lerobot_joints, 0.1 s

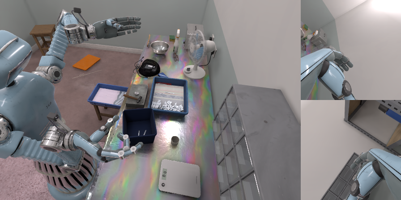R joints 50 -4 15 135 -3 -72 83, 582 -146 537, 65 75 15, 73 -66 14, 78, tips 16 23 126, 17 155 127, 6 80 100, -11 77 102, -22 86 113. L joints 21 119 28 133 -131 86 7, 478 330 648, 94 -30 17, -32 -94 14, 108, tips 16 -23 126, 25 -155 127, 7 -155 127, -11 -156 122, -28 -156 103. Torso joints 346. Camera 685 -384 953, -10 67 -74, 99 17 3
{"right_j1.pos": 49.5, "right_j2.pos": -3.6, "right_j3.pos": 14.6, "right_j4.pos": 135.4, "right_j5.pos": -2.6, "right_j6.pos": -72.3, "right_j7.pos": 83.1, "right_grip.pos": 72, "right_thumb_x.pos": 16.1, "right_thumb_y.pos": 22.8, "right_thumb_z.pos": 126.4, "right_index_x.pos": 17.1, "right_index_y.pos": 155.4, "right_index_z.pos": 127.2, "right_middle_x.pos": 5.7, "right_middle_y.pos": 79.5, "right_middle_z.pos": 99.9, "right_ring_x.pos": -11.5, "right_ring_y.pos": 77.4, "right_ring_z.pos": 102.1, "right_little_x.pos": -21.7, "right_little_y.pos": 85.9, "right_little_z.pos": 112.5, "left_j1.pos": 20.6, "left_j2.pos": 118.9, "left_j3.pos": 27.6, "left_j4.pos": 133.5, "left_j5.pos": -131.3, "left_j6.pos": 86.0, "left_j7.pos": 7.3, "left_grip.pos": 100, "left_thumb_x.pos": 16.1, "left_thumb_y.pos": -22.8, "left_thumb_z.pos": 126.3, "left_index_x.pos": 24.9, "left_index_y.pos": -155.3, "left_index_z.pos": 127.3, "left_middle_x.pos": 6.5, "left_middle_y.pos": -155.1, "left_middle_z.pos": 127.3, "left_ring_x.pos": -11.4, "left_ring_y.pos": -155.9, "left_ring_z.pos": 122.4, "left_little_x.pos": -28.0, "left_little_y.pos": -155.7, "left_little_z.pos": 103.1, "t1.pos": 346.2}

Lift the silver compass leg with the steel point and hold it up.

{"right_j1.pos": 49.6, "right_j2.pos": -3.6, "right_j3.pos": 14.6, "right_j4.pos": 135.4, "right_j5.pos": -2.6, "right_j6.pos": -72.3, "right_j7.pos": 83.1, "right_grip.pos": 69, "right_thumb_x.pos": 16.1, "right_thumb_y.pos": 22.8, "right_thumb_z.pos": 126.3, "right_index_x.pos": 16.7, "right_index_y.pos": 155.3, "right_index_z.pos": 127.3, "right_middle_x.pos": 6.8, "right_middle_y.pos": 70.8, "right_middle_z.pos": 86.0, "right_ring_x.pos": -10.4, "right_ring_y.pos": 64.4, "right_ring_z.pos": 73.9, "right_little_x.pos": -20.6, "right_little_y.pos": 60.7, "right_little_z.pos": 66.4, "left_j1.pos": 20.7, "left_j2.pos": 118.9, "left_j3.pos": 27.6, "left_j4.pos": 133.5, "left_j5.pos": -131.3, "left_j6.pos": 86.0, "left_j7.pos": 7.2, "left_grip.pos": 100, "left_thumb_x.pos": 16.1, "left_thumb_y.pos": -22.8, "left_thumb_z.pos": 126.3, "left_index_x.pos": 24.9, "left_index_y.pos": -155.3, "left_index_z.pos": 127.3, "left_middle_x.pos": 6.5, "left_middle_y.pos": -155.1, "left_middle_z.pos": 127.3, "left_ring_x.pos": -11.4, "left_ring_y.pos": -155.9, "left_ring_z.pos": 122.4, "left_little_x.pos": -28.0, "left_little_y.pos": -155.7, "left_little_z.pos": 103.1, "t1.pos": 346.2}
